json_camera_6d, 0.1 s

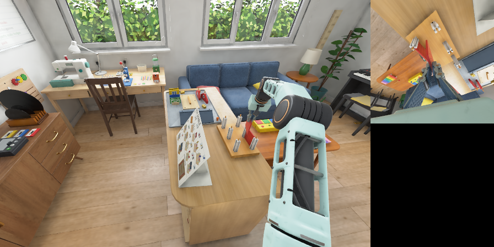R 398 -27 904, 8 52 85, -98 -14 17, 5. Base. Camera 811, 0 -77 -63
{"arm": {"position": [0.398, -0.027, 0.904], "rotation": [-0.209, 0.843, -0.497, -0.975, -0.140, 0.172], "gripper": 0.005}, "base": [0.000, 0.000, 0.000]}

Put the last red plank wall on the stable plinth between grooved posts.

{"arm": {"position": [0.398, -0.027, 0.904], "rotation": [-0.208, 0.843, -0.496, -0.975, -0.141, 0.171], "gripper": 0.000}, "base": [0.013, -0.035, 0.040]}
